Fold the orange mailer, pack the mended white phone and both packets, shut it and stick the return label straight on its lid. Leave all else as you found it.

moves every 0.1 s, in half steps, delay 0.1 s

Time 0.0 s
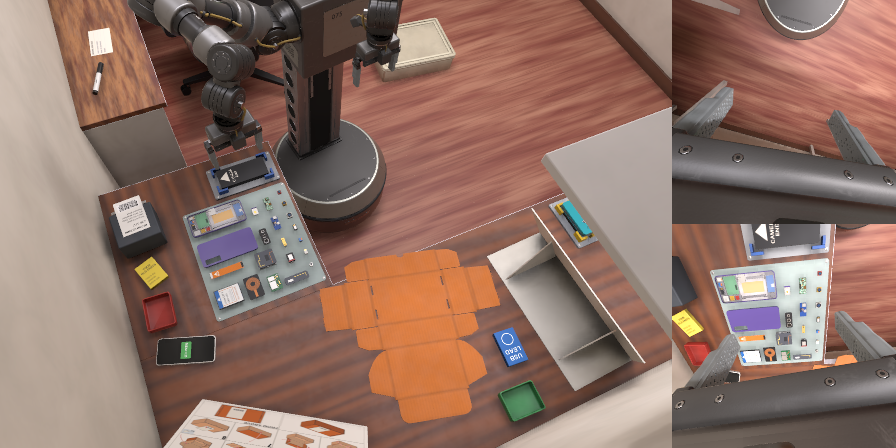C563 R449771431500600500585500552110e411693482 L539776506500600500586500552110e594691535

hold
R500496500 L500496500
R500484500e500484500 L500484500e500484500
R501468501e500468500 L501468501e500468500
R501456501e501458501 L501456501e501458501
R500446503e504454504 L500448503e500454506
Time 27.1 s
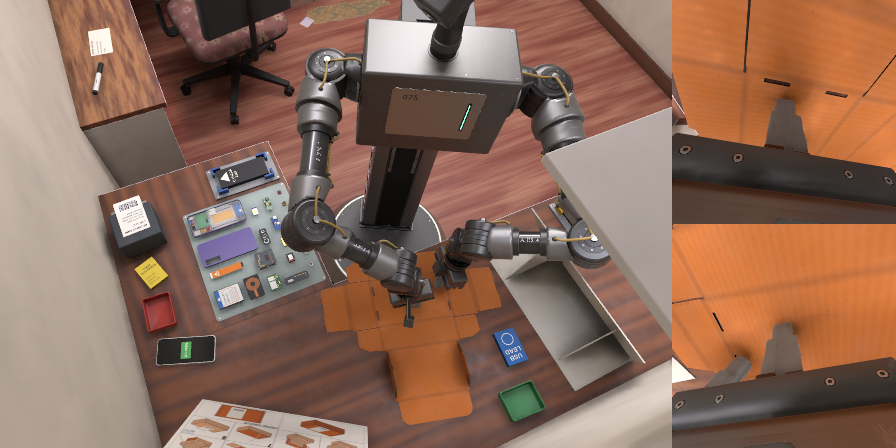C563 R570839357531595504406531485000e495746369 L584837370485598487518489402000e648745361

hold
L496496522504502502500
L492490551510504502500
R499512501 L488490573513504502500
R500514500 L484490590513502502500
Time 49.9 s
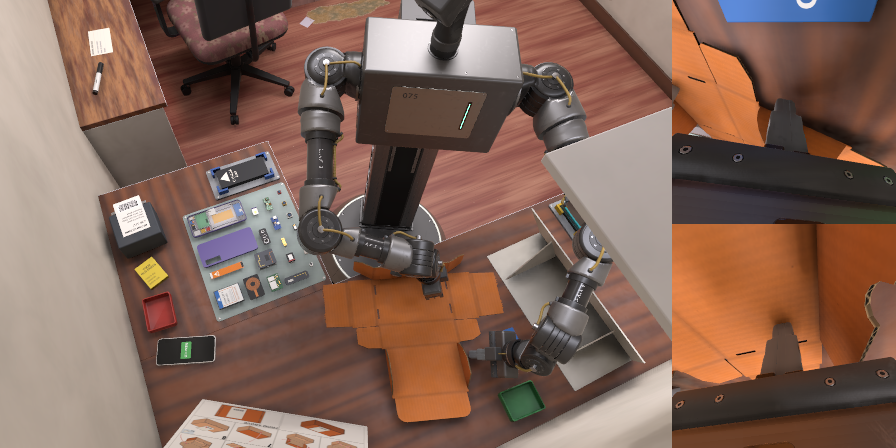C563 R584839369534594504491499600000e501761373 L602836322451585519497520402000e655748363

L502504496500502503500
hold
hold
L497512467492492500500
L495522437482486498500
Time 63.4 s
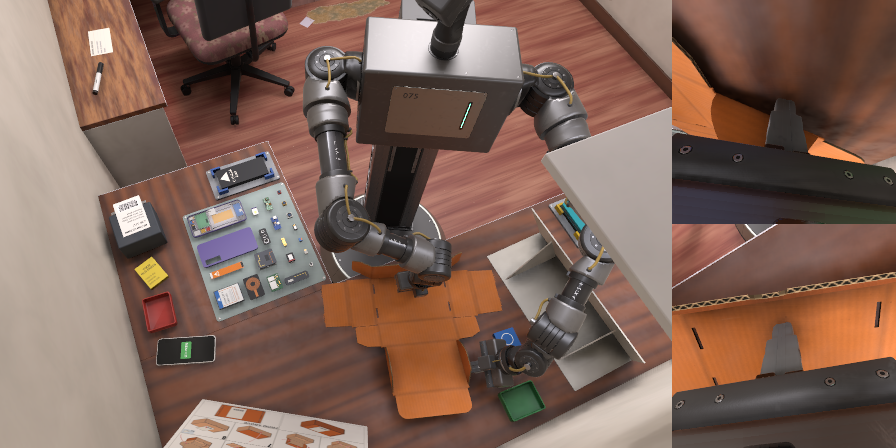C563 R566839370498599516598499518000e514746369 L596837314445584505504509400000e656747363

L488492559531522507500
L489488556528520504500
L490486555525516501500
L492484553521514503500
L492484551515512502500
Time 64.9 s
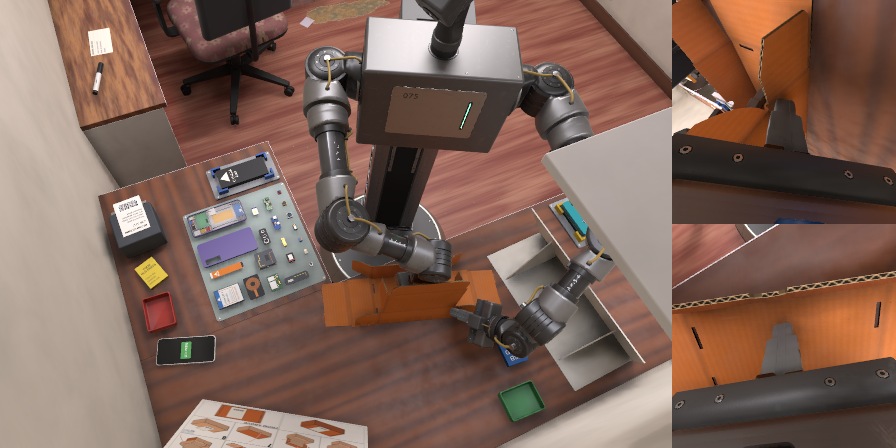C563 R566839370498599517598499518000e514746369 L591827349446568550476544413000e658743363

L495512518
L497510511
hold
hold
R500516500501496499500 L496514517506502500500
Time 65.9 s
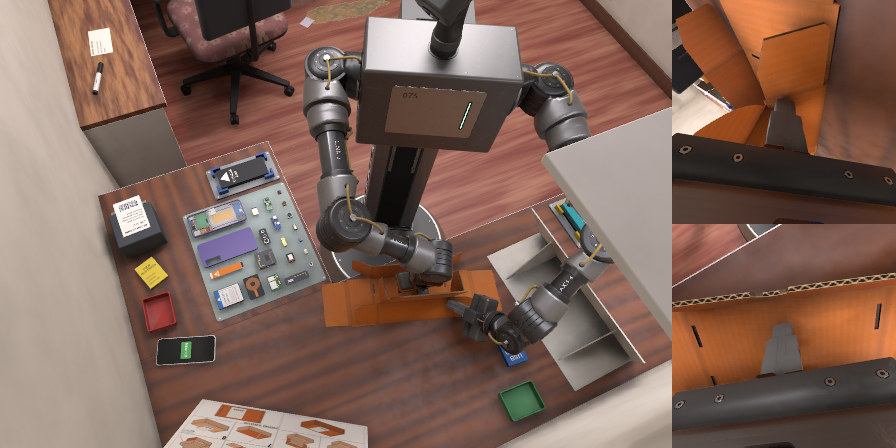C563 R566839370497598518598500520000e515746369 L590830355448564557472550418000e656746363

R514516504514498498500 L496542522506504497500
R510516502514498498500 L496548522504504499500
R510516502511498498500 L496548522
R502502496500500500500 L502502496500500500510
L502500493499498499505
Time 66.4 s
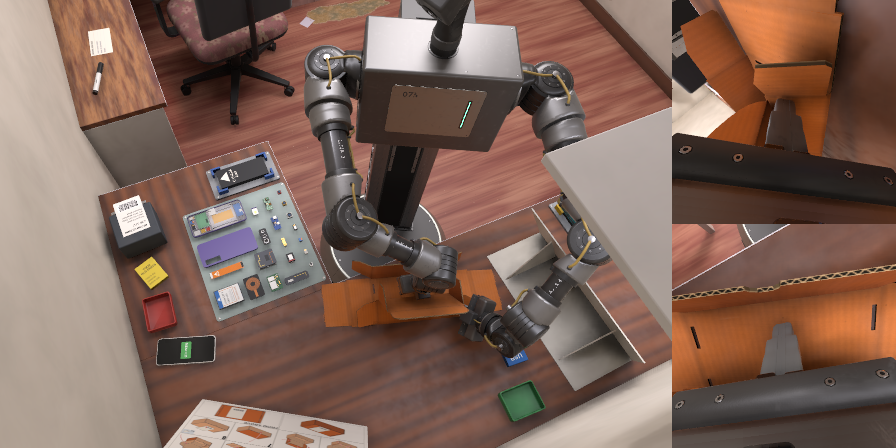C563 R567839370496597525598499520000e518746370 L590832357449560562469554422000e651748362

hold
L501508504499500499500
hold
hold
hold
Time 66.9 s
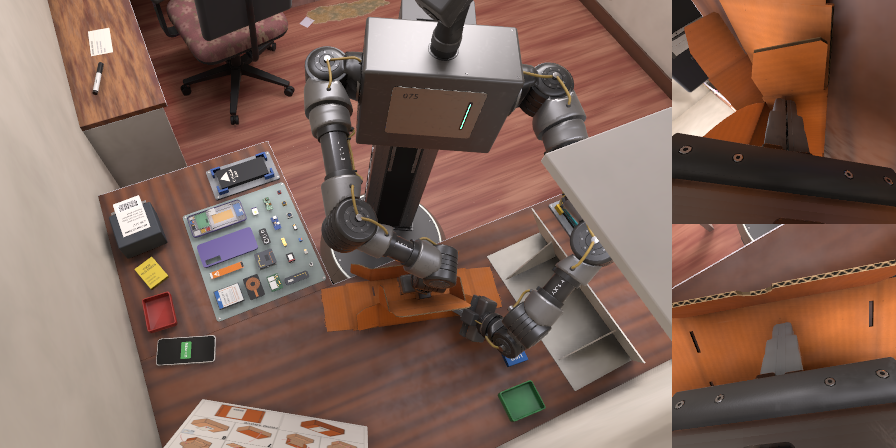C563 R567839370496597524598499520000e518746370 L590831357449560561470554421000e652748362

R500506500499488496500 L500510506497494494500
R500510500496476493500 L499512511496490490500
R500516500488474492500 L499514514
R501520499481476493500 L498518515
R500520500478478493500 L498522515503502497500
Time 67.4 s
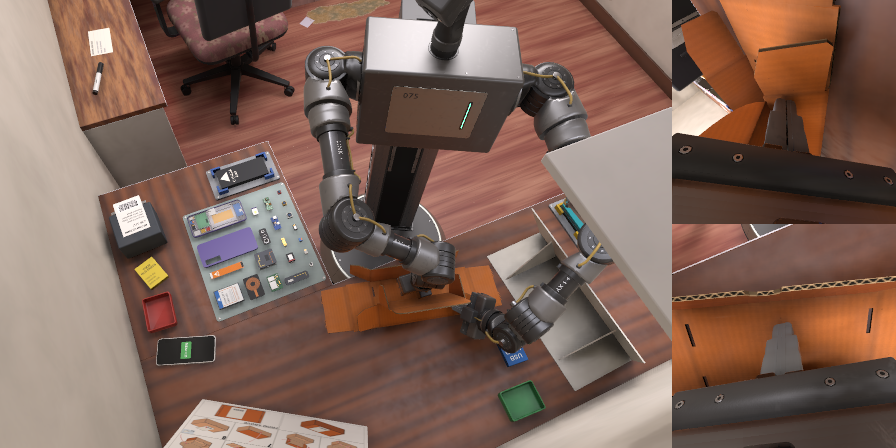C563 R567839370497598518595497532000e515745369 L590832357449564558475553419000e656748363

R501520499475480493500 L498526518506502497500
R501518499473480494500 L497530521507502499500
R501516499475480496500 L496536522507504499500
R501516499479482497500 L496540525506504497500
R501516499485486498500e507504502 L496544525506504497500
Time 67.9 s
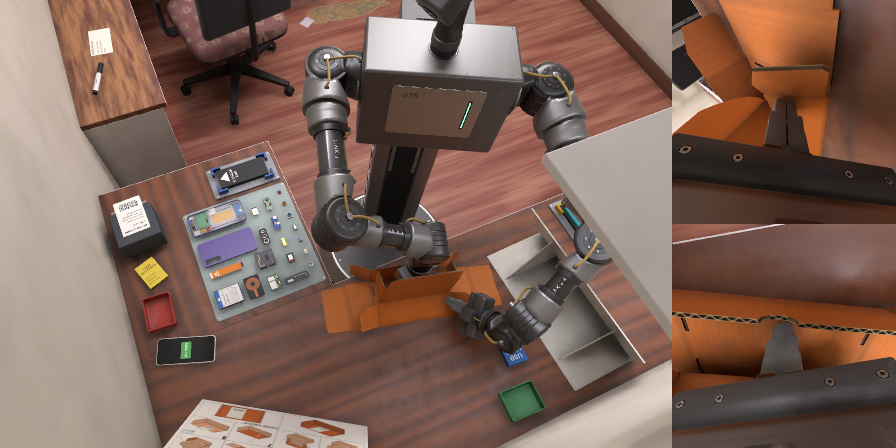C563 R567840370501600492587503549000e512744369 L590833358449562560474555421000e654749363

R501516499492492500500 L496546525
L497546524504502496500
R499502496503500500500 L500500494500500500500
L500492492
hold
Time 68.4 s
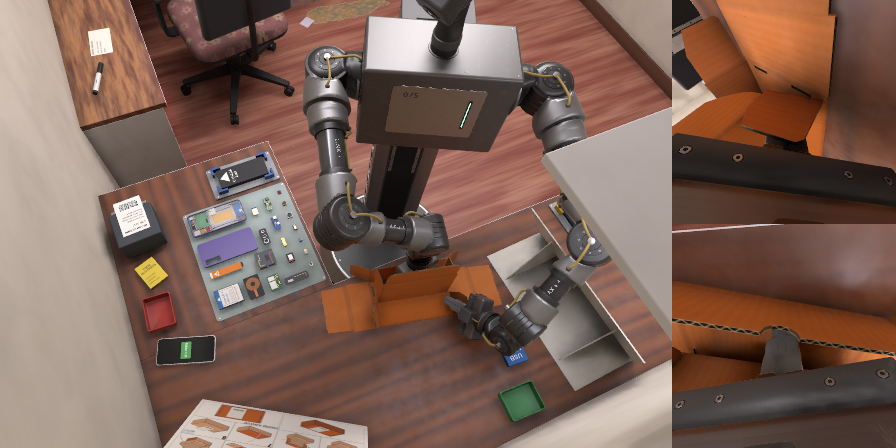C563 R567839370502599485584507554000e513743369 L590833359449560562473557423000e652750362

hold
hold
R501506499 L498510507497496497500
R501508499 L498508507495490494500
R501512499 L502496496492490497500
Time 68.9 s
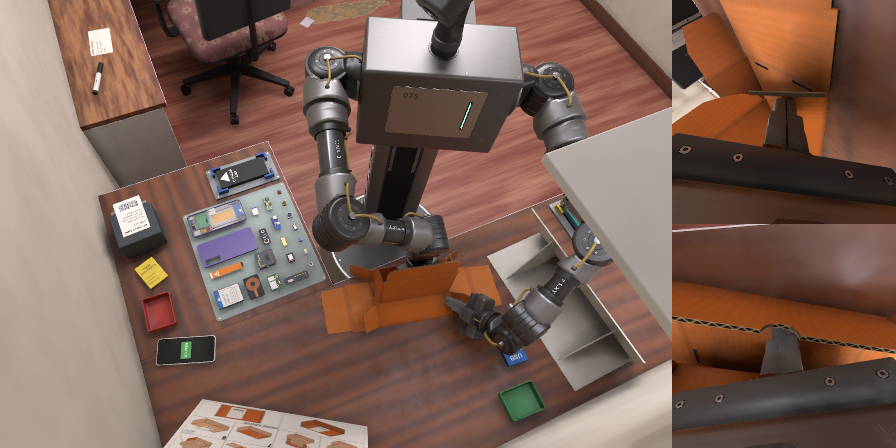C563 R567839370502599486584506554000e513743369 L589833358448562559475555421000e654749363

R501514499 L504484480489492499500
L508478461486490499500
L510480448484488501500
L511490447487490501500
L511502452490494498500
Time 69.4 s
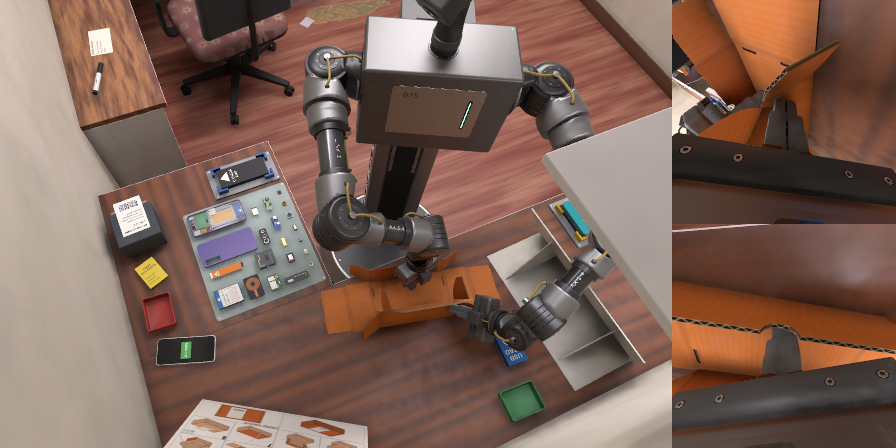C563 R567840370502599486584506554000e513743369 L591828350444569546484545412000e662746364

L509512457493496495500
L508518461494496497500
L504514475
L502508490
hold
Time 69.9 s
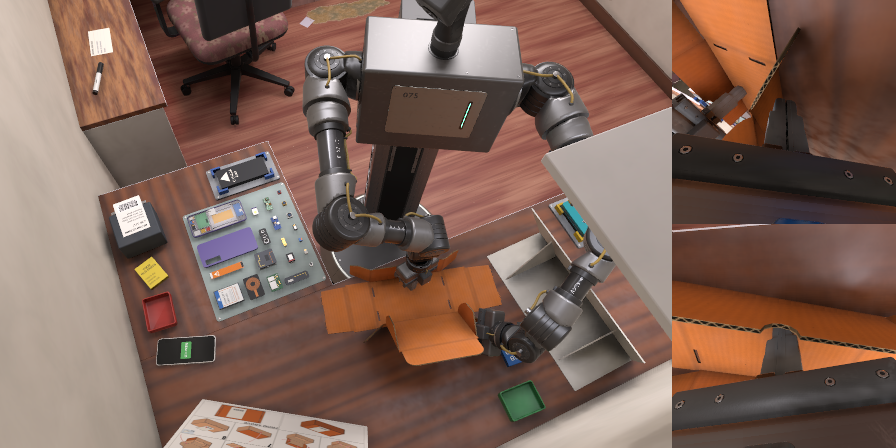C563 R567840370502599486584506554000e513743369 L593830341444572541488541410000e659745363

hold
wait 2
R490484492504484496500 L520486490
R478456488509466492500 L542468484499498499500
R460442480505444490500 L557452492495496494500
R447448477499428493500e411446500 L559444512488492487500
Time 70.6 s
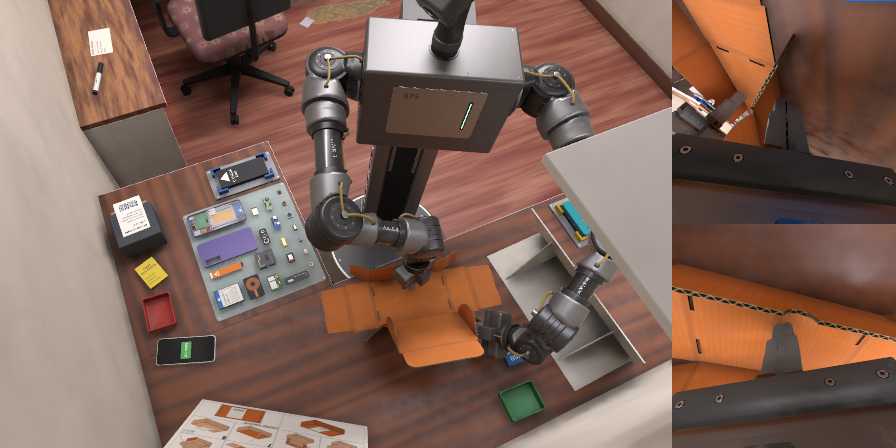C563 R564835368506599490577502564000e507739368 L598827339444572540488541409000e662742364

R442458474495424494500e413450505 L539450540477486478500
R443468473493426495500 L516462566470482470500
R441472473490422495500 L493478579469482466500
R436474471490420495500 L476492584471486464500
R435476464489418494500e431470522 L458504581474488462500
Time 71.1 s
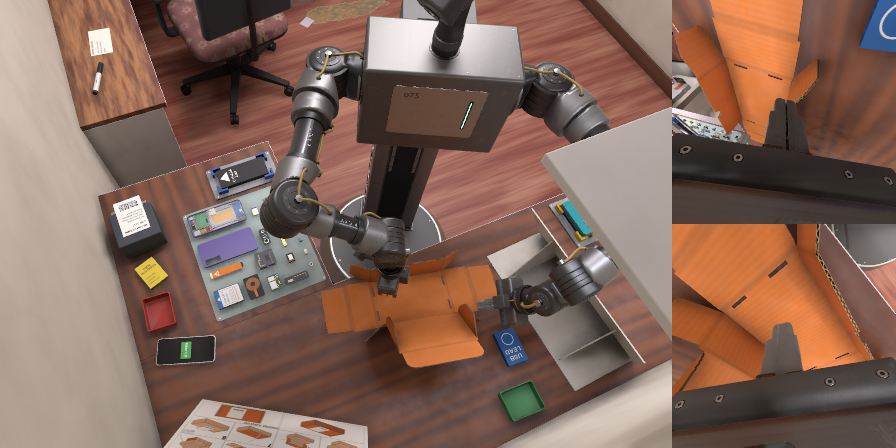C563 R550824361517598493517504598000e483727370 L606816351458590515508521402000e683731372

R443480457486418494500e441470521 L444508572476490462500
R454484449482420492500e452478519 L428512549486496470500
R463490441479422492500e467486514 L414516524497498476500
R466492436478420490500e475488511 L408526508503500479500
R468492435478420490500 L411534502504500480500
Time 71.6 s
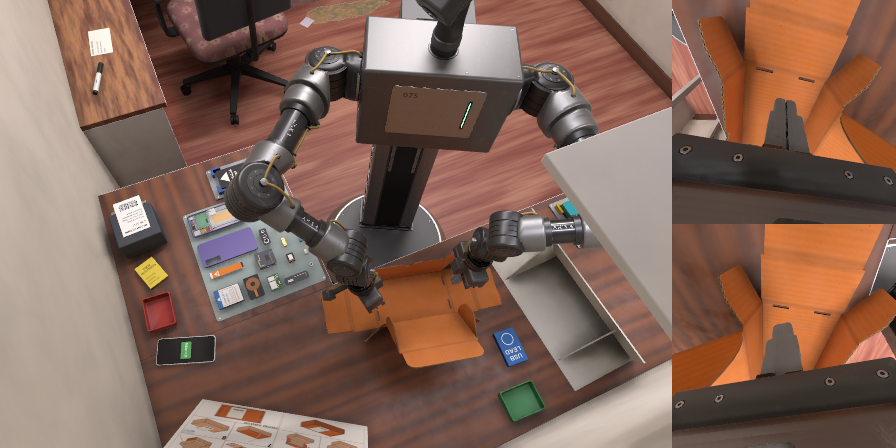C563 R535819349527596496446519582000e468721375 L589818367487599497518499402000e654727361

R473494438475422490500e493496504 L435556502504500483500e386532495
R482498441475422490500e507504496 L464582502502500490500e426552502
R513512437474424486500e528528486 L487578501502500496500
R550528433473428482500e551548476 L497556500
R555554448478444485500 L501536499500500500500e493534504
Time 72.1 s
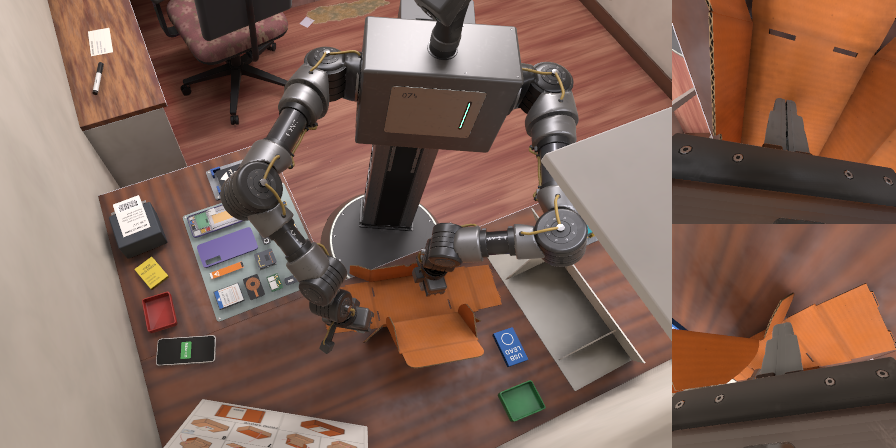C563 R531819331540592500410539518000e469722375 L574834367500600500518500402000e627737359

R544578465483464491500 L501524499e503530503
R523576484490484495500e536574492 L501518501e503526503
R509560498 L500518503
R501538501499500499500 L500520503
hold
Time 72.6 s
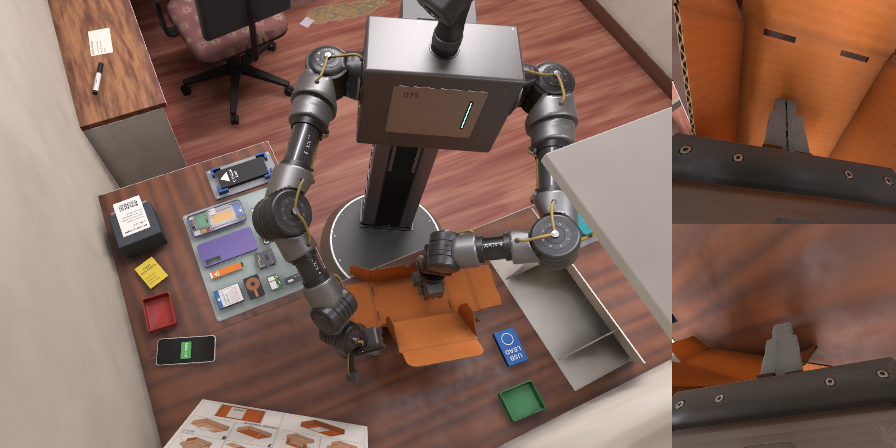C563 R540835323547588502413547485000e482739371 L574840367500600500518500402000e627743360

hold
hold
R484500533500500497500
R468500566500500494500
R461500570496504493500
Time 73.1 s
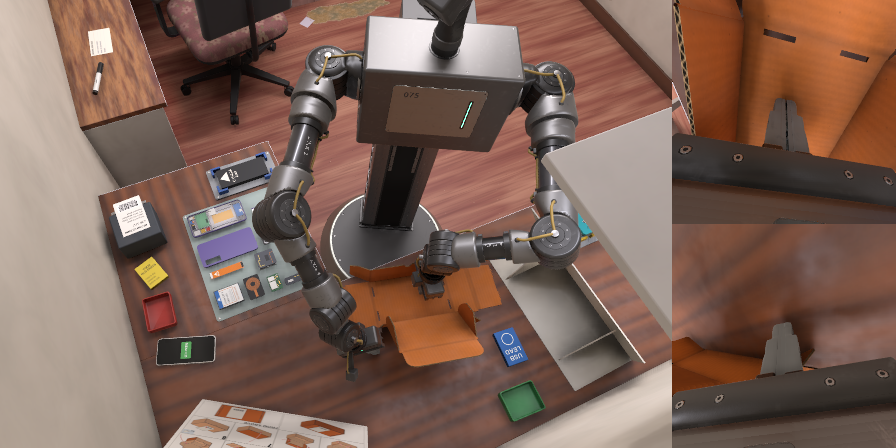C563 R539837326548588502413548485000e479740372 L574840367500600499518499402000e627743360

R466502561490508495500
R483504559486508496500
R503502560486508496500
R521500556486508496500
R533500546486508496500e487510509
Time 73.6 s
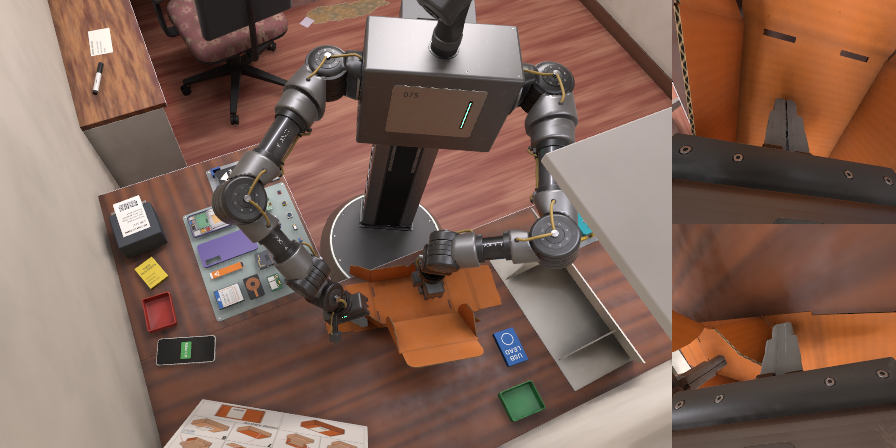C563 R533837344551585490415550485000e457740381 L574840367500600499518499402000e627743360

R544502531492506497500e512512495
R550502517
R548502502500500500500
R541502492
R532500487
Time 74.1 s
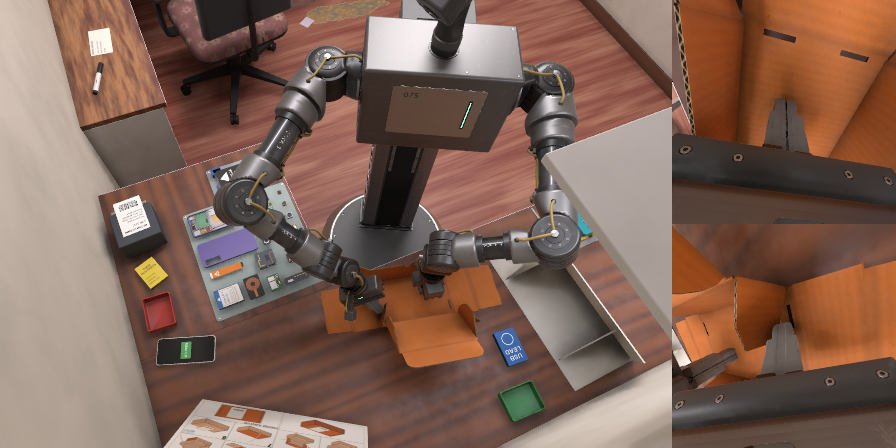C563 R545837352552583481415550485000e459743380 L574840367500600499518499402000e627743360

R518500490
R492500500
R464494511
R435464515
R420434521503498500500
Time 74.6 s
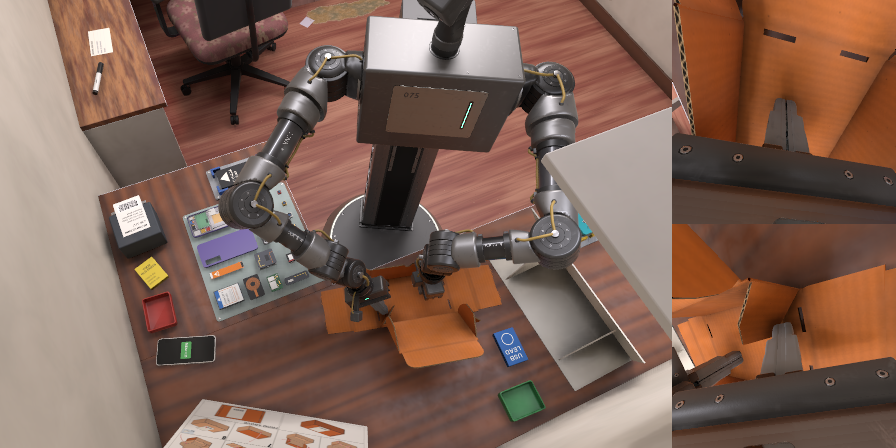C563 R545836352552584481415550485000e460743380 L574840367500600499518499402000e627743360

R424426547506496500500e425430546
R438432578507496502500
R465460604510494505500
R487490620514492506500
R499528609514492506500e488532511
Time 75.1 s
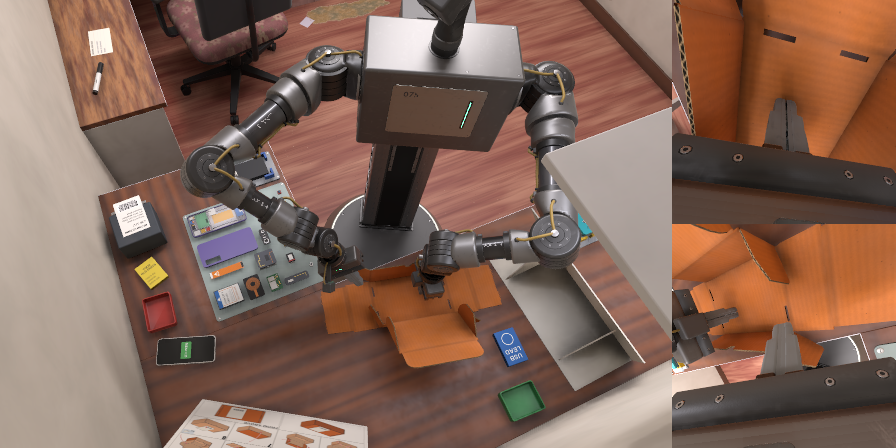C563 R528820369551585486414549485000e441728392 L574840367500600499518499402000e627743360

R501560582510494505500e497560506
R500580545506496503500e504570502
R500580508e507564502
R497554470499502496500e498540507
R495518440496504493500e495512507
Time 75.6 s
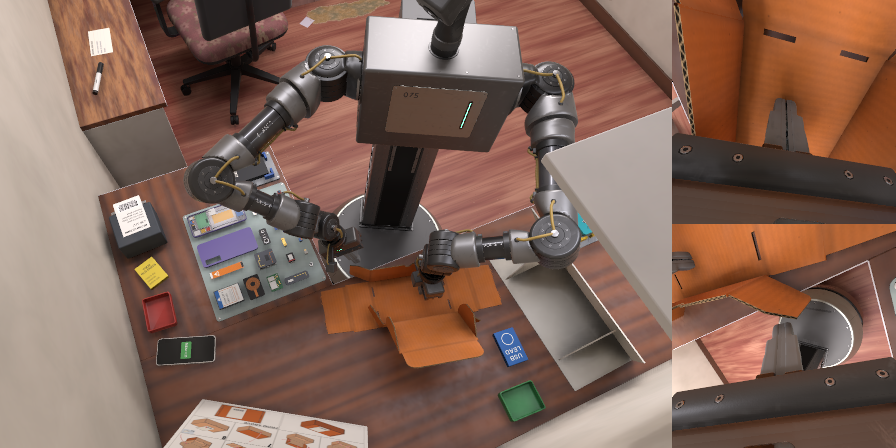C563 R528835387548588495413547484000e441742393 L574840367500600499518499402000e627743360

R489502431497504494500e497492500
R491500433
R505500437
R522500440
R537500451
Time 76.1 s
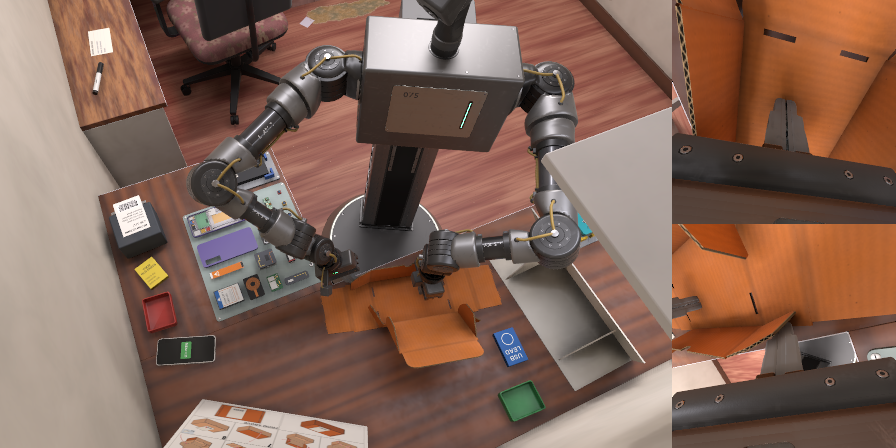C563 R527837370552585492415550485000e442743392 L574840367500600499518499402000e627743360

R549502464
R553502484
R552500498
R546500509
R537502518
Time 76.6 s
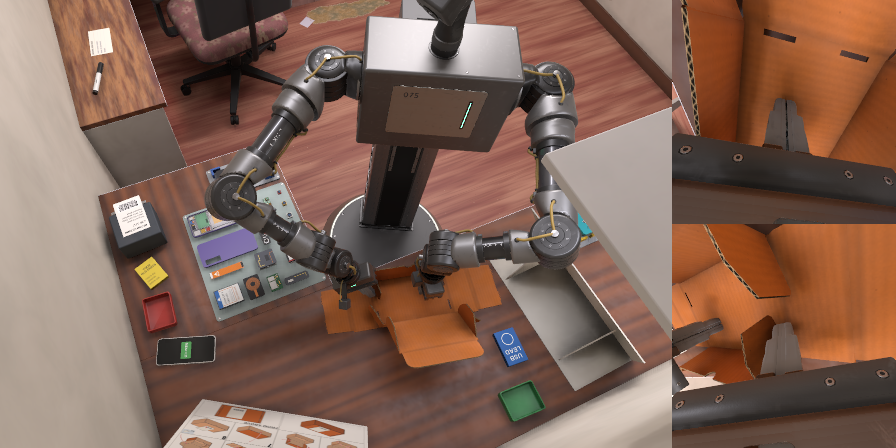C563 R540837363551586492415550485000e453744384 L574840367500600499518499402000e627743360

R526502517
R514500512
R492500494e497490500
R469502474
R438500467501498507500
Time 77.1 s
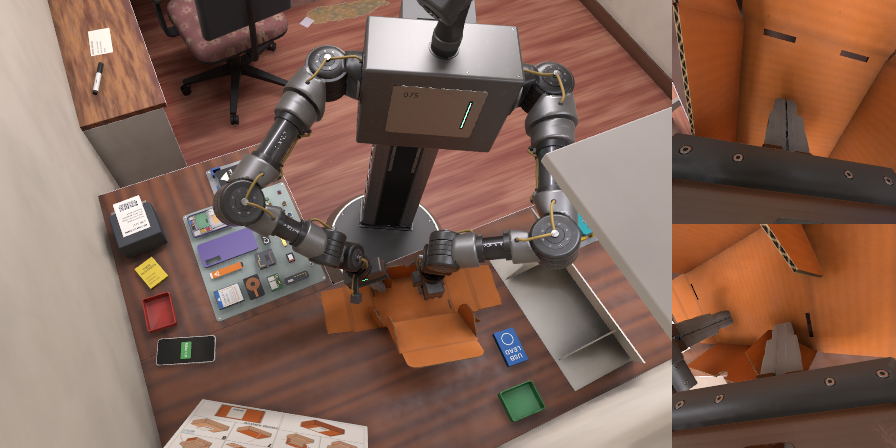C563 R545837366551585492415550485000e457745382 L574840367500600499518499402000e627743360

R414498467502498514500
R410494466503496524500
R413490463504496531500
R418490463505496536500
R417496465505496538500
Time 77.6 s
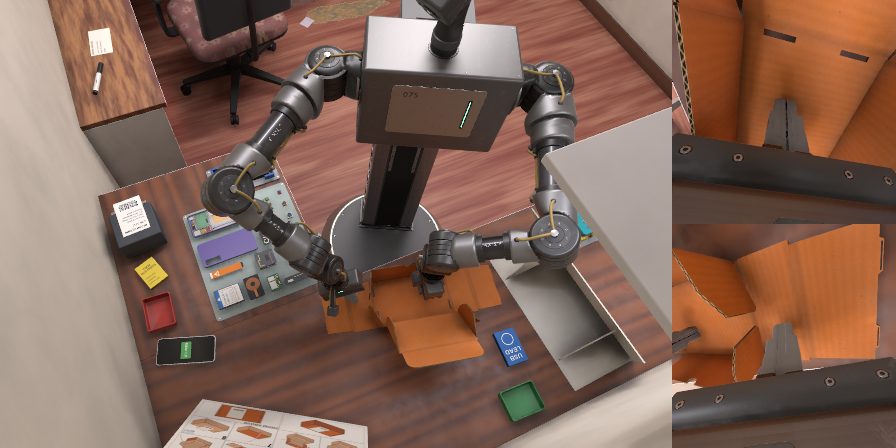C563 R524835358537593494408536484000e452735383 L574840367500600499518499402000e627743360

R417504470505498538500
R422510476507498537500e532492482
R439512483506498530500
R457512488503500521500
R475508493501500513500e509508495
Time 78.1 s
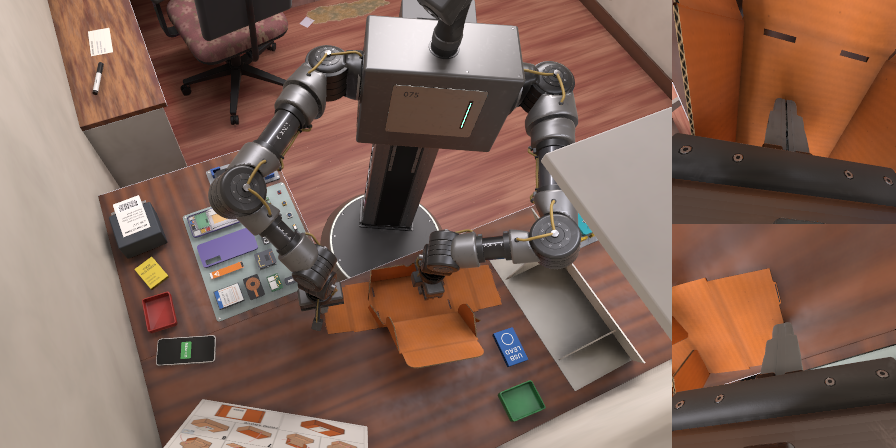C563 R504836351506600500402506483000e459730379 L574840367500600499518499402000e627743360

hold
hold
hold
hold
hold
hold
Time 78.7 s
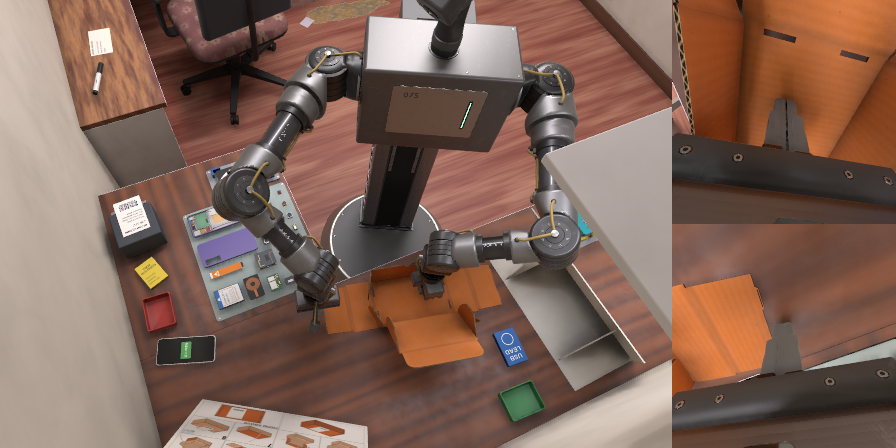C563 R501836350500600500401500483000e460731378 L574840367500600499518499402000e627743360

R500504497
hold
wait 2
R502514496500498500500 L499522501
R505526493
R506526495
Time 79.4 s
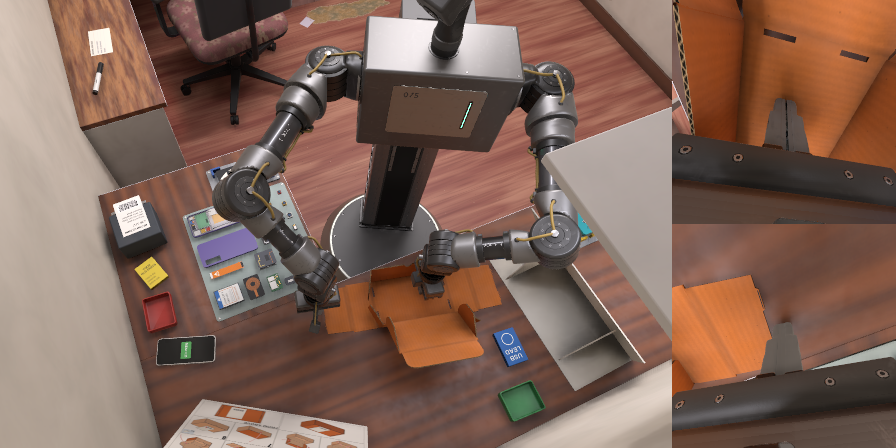C563 R501838350500600500402500482000e461732378 L574840367500600499518499402000e627743360

R509518495
R511508498
R516506499
R516504499
R510498499
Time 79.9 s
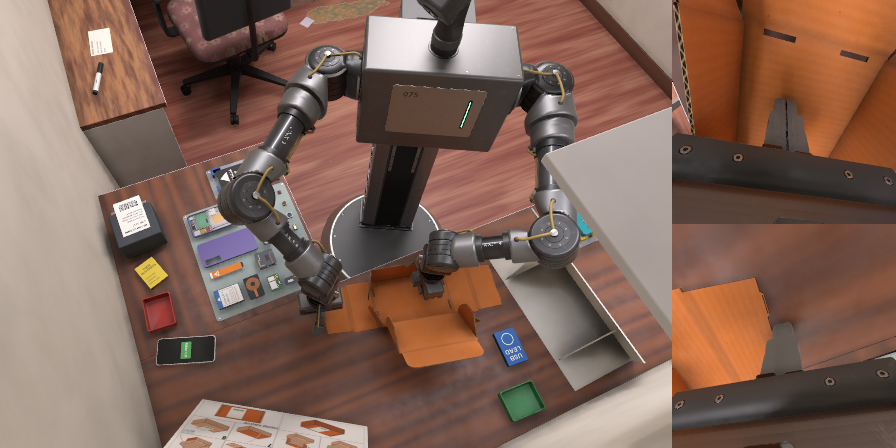C563 R503840350499600500402499482000e463734377 L574840367501600499518499402000e627743360

R507492499
R507484499
R511476501
R516468499
R523466501503498492500
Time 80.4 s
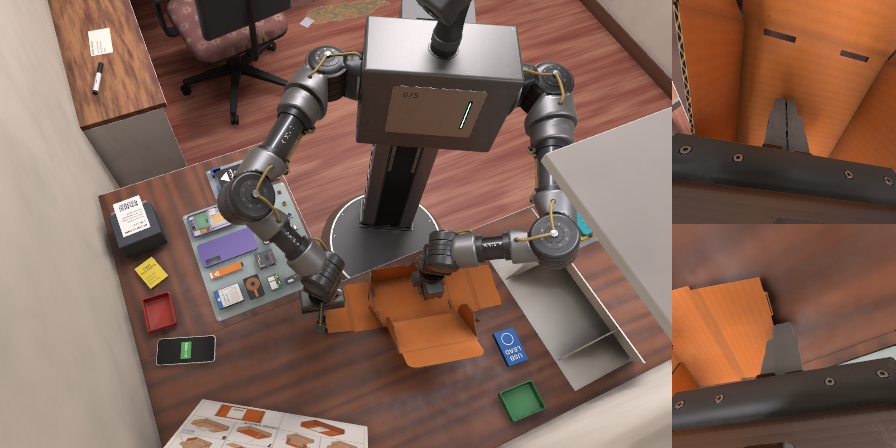C563 R504837350499600500402499482000e463732377 L574840367501600500518499402000e627743360

R530464503505498482500
R539468505506500473500
R548476505506500468500
R556488509509500459500
R556500509509500454540e461530522
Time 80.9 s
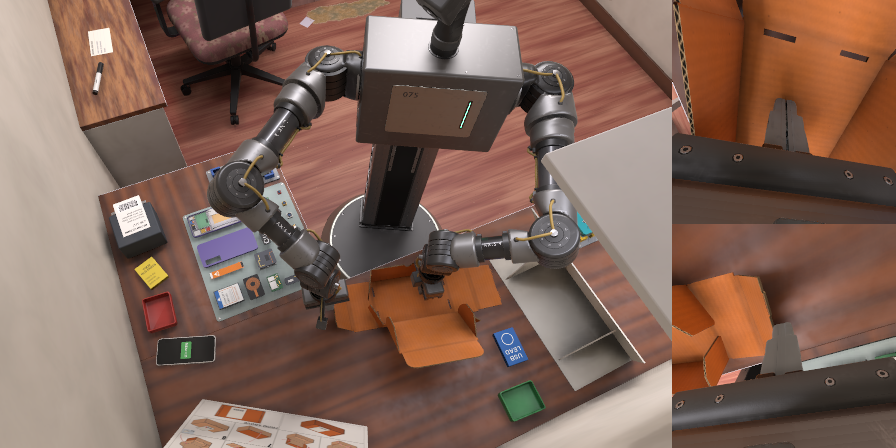C563 R511827351515599503403516482000e457728380 L574840367501600499518499402000e627743360

R542506505510500448540
R530512503510500445540
R523514501511500444540
R521512503510500445530
R524514503508500449500
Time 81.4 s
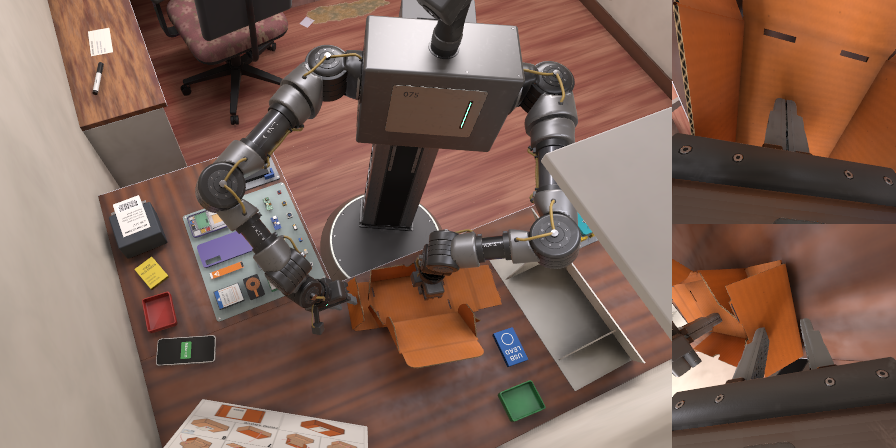C563 R521829353558580512421559486045e447740388 L574840367500600499518499402000e627743360

R525514501508500455500
R517510501504500472500
hold
R503502497
hold
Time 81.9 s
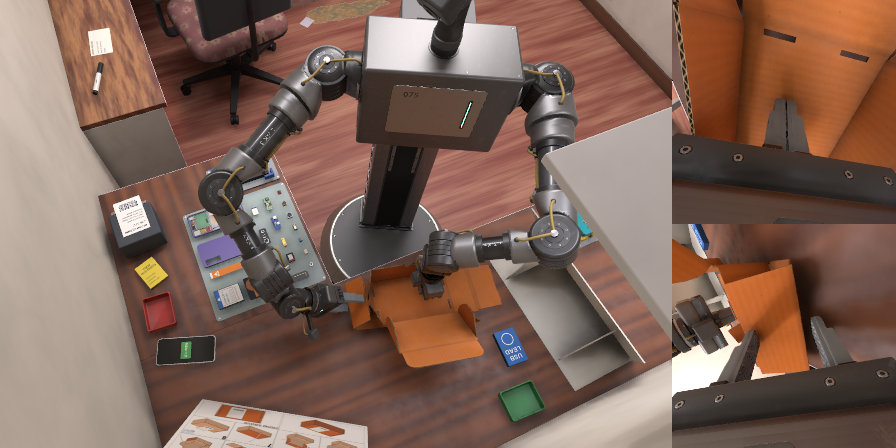C563 R526831354580558515443582489060e445753392 L574840367500600499518499402000e627743360

hold
hold
R507504499502500496495
R516502499503500492492
R520496501
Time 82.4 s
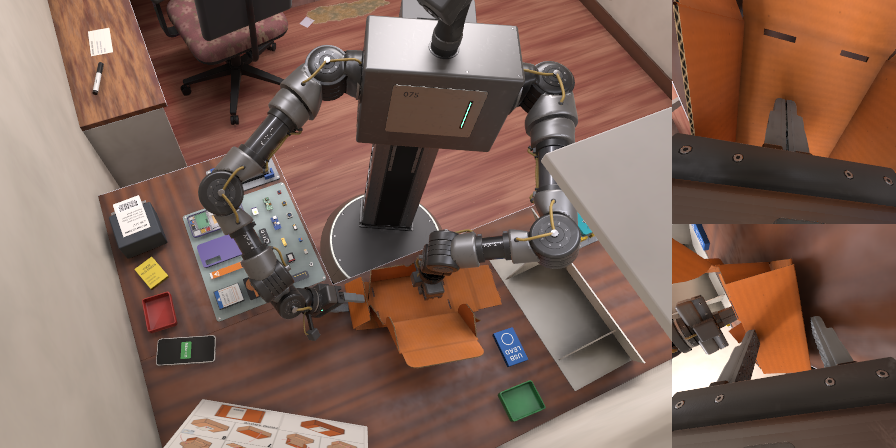C563 R527831354581557515444582489060e445753393 L574840367500600499518499402000e627743360

R521486500500500503492
R527476503499500511500
R532472503496500517500
R539474505495500524500
R545478505496500528500
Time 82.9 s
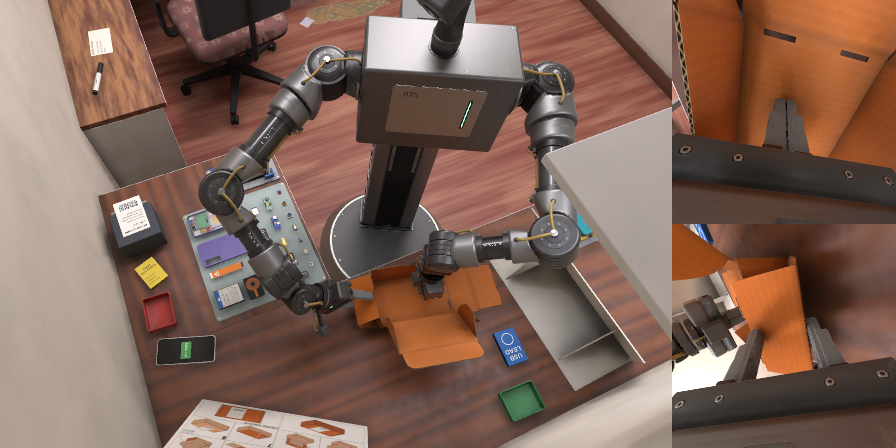C563 R533826356578561515440579489051e446750391 L574840367501600499518499402000e627743360

R545490505495500534500
R541502504494500535500
R527514497488504535500e549470464
R515522492480508534500e547474468
R508526488476510533500
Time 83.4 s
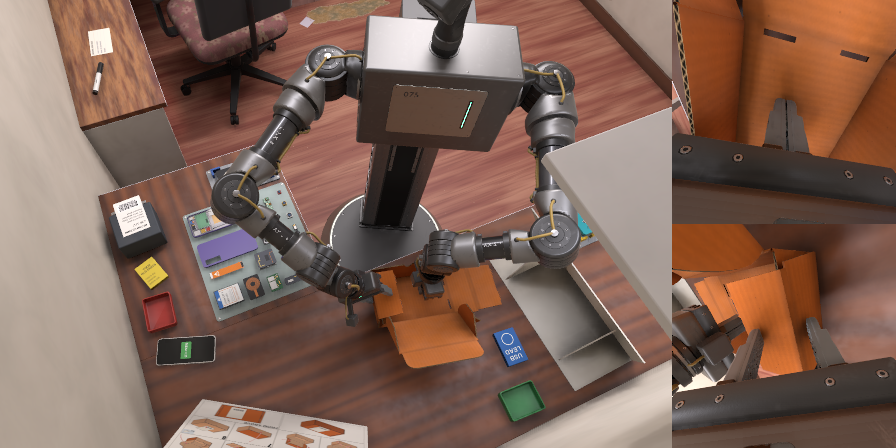C563 R543824357556582508419557485050e456741382 L574840367500600499518499402000e627743360

R507528483473510533500
R505532479467510532500
R505528476462510529492
R501526475458510528500
R494522476455508525481e562510479
